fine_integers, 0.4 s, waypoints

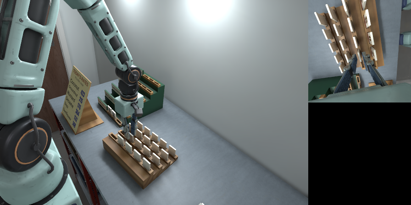R 373 116 947, -1 0 -100, -99 -11 1, 22. Base. Camera 84 -370 1511, 52 62 -58, 78 -62 5
37272,11569,94723,23398,-20877,-86,2199,0,0,0

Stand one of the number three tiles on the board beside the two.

37261,11545,93543,23398,-20877,-86,1,-20,9,0
